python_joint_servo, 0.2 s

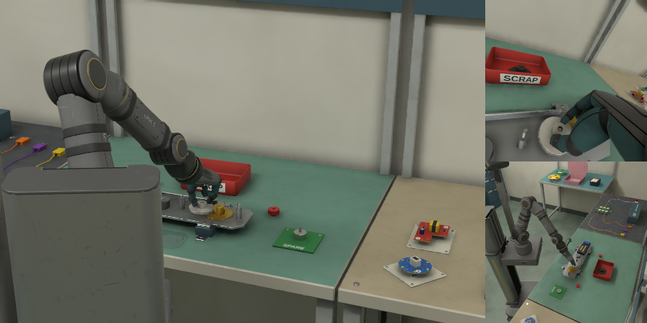R joints -44 20 -66 131 10 2 49, 459 -161 903, 33 14 -93, 40 -92 0, 11, tips 13 23 104, 13 56 105, 6 38 53. Torso joints 514. Base. Camera -1179 -163 1664, 92 -5 -38, -5 -100 0
arm.servo_j([-0.765, 0.346, -1.150, 2.286, 0.173, 0.034, 0.862])
arm.gripper.move(0.011)
arm.move_thumb(0.013, 0.023, 0.104)
arm.move_index(0.013, 0.056, 0.105)
arm.move_middle(0.006, 0.038, 0.053)
torso.move(0.514)
base.move(0.000, 0.000, 0.000)

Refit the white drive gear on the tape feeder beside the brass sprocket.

arm.servo_j([-1.090, 0.417, -1.462, 2.295, 0.204, 0.160, 0.952])
arm.gripper.move(0.017)
arm.move_thumb(0.013, 0.018, 0.104)
arm.move_index(0.013, 0.061, 0.105)
arm.move_middle(0.006, 0.037, 0.054)
